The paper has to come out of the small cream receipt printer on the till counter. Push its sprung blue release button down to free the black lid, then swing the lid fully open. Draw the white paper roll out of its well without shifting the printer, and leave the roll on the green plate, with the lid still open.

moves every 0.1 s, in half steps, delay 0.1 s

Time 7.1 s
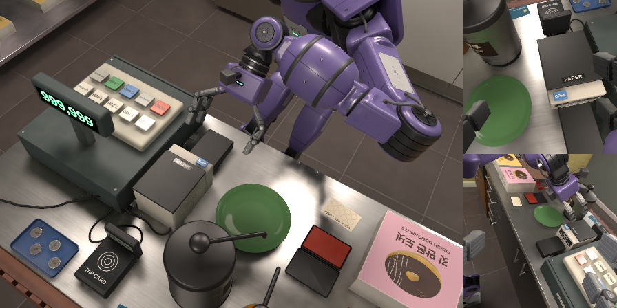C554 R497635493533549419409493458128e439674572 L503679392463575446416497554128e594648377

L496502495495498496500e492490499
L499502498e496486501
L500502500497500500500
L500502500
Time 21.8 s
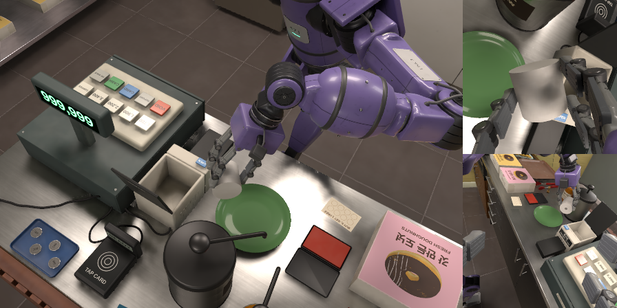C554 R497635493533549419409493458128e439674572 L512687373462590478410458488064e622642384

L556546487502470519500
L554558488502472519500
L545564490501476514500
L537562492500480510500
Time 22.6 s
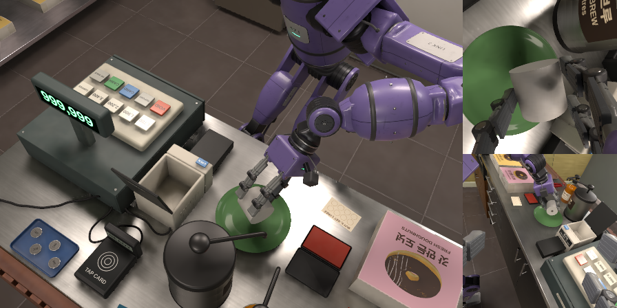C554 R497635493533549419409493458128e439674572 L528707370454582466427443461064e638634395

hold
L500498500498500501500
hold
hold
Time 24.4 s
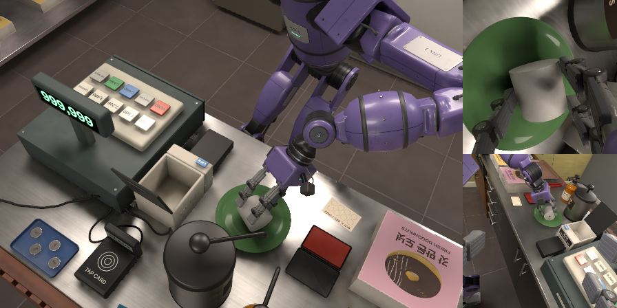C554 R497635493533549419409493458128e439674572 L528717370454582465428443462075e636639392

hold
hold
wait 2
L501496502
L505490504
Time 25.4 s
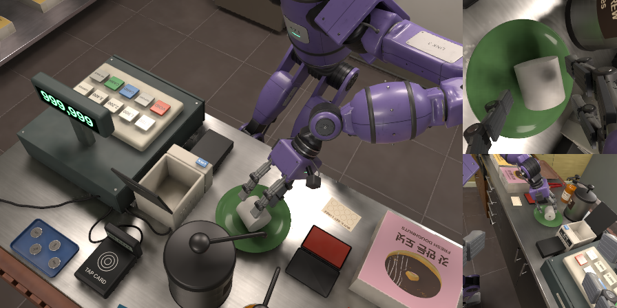C554 R497635493533549419409493458128e439674572 L532710373454581465428442462076e640631397

L516428511
L511418507
L508420507e519476528
L505432504
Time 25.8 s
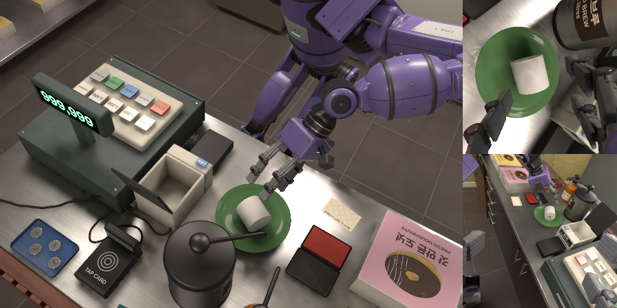C554 R497635493533549419409493458128e439674572 L535693375454581465428442462076e645623405

L503450500
L501468502
L501482502
hold
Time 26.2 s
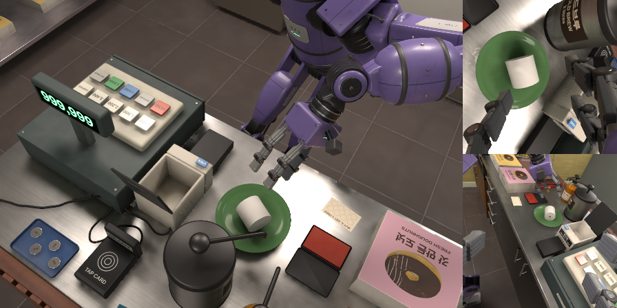C554 R497635493533549419409493458128e439674572 L535685375454582465428443462076e647621407

hold
hold
hold
hold
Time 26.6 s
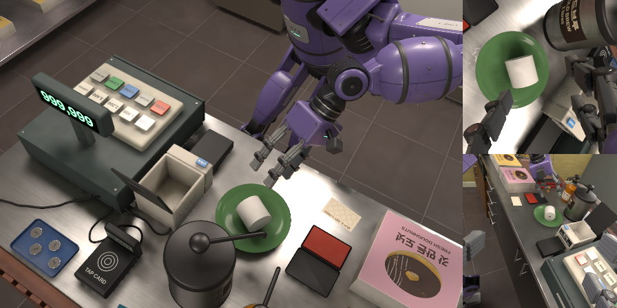C554 R497635493533549419409493458128e439674572 L535685375454582465428443462076e647621407

hold
hold
hold
hold
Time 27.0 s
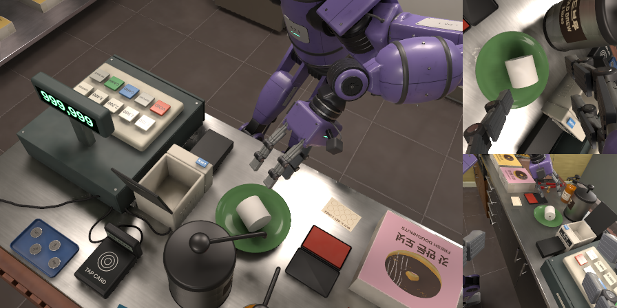C554 R497635493533549419409493458128e439674572 L535685375454582465428443462076e647621407

done
